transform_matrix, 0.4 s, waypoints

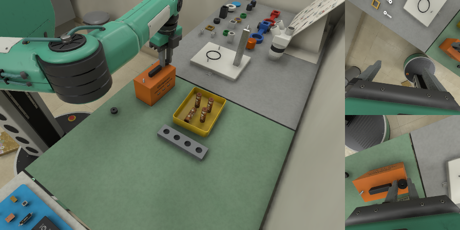R 551 126 108, -1 0 -100, 52 85 -1, 24. L 479 404 304, 0 0 -100, 0 -100 0, 110. Camera 686 -494 582, -10 62 -78, 98 19 3
right matrix: -0.855 0.519 -0.012 0.551 0.519 0.855 -0.002 0.126 0.010 -0.008 -1.000 0.108; gripper: 0.024
left matrix: 1.000 0.000 -0.002 0.479 0.000 -1.000 -0.003 0.404 -0.002 0.003 -1.000 0.304; gripper: 0.110

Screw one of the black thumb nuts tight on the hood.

right matrix: -0.063 0.998 -0.010 0.552 0.998 0.063 -0.007 0.125 -0.006 -0.010 -1.000 0.108; gripper: 0.022
left matrix: 1.000 0.000 -0.002 0.479 0.000 -1.000 -0.003 0.403 -0.002 0.003 -1.000 0.304
